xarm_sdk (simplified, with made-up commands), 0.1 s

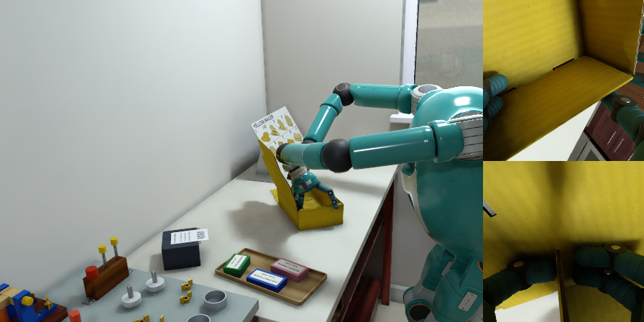R 535 -170 0, 31 9 -95, -3 100 8, 13, tips 0 -14 125, 12 18 125, -12 15 131. L 411 8 61, -50 9 -86, -87 -7 50, 93, tips 0 45 148, 12 -61 147, -12 -68 145. Base. Camera 393 1383 693, 20 -93 -30, -98 -18 -7
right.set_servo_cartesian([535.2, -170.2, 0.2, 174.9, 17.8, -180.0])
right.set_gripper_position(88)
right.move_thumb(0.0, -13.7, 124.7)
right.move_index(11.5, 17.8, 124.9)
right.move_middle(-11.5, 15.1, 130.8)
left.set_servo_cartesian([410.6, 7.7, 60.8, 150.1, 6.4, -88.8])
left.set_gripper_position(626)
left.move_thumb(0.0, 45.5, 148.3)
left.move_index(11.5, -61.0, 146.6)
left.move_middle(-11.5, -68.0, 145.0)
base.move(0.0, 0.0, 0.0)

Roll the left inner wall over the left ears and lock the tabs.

right.set_servo_cartesian([531.4, -175.0, -19.0, 175.6, 17.2, -179.8])
right.set_gripper_position(122)
right.move_thumb(0.0, -18.3, 129.6)
right.move_index(11.5, 19.4, 130.0)
right.move_middle(-11.5, 15.0, 130.4)
left.set_servo_cartesian([414.7, 9.5, 66.5, 150.5, 8.5, -79.8])
left.set_gripper_position(533)
left.move_thumb(0.0, 41.0, 147.3)
left.move_index(11.5, -61.2, 146.6)
left.move_middle(-11.5, -51.0, 149.0)
base.move(-0.1, 0.1, 0.0)
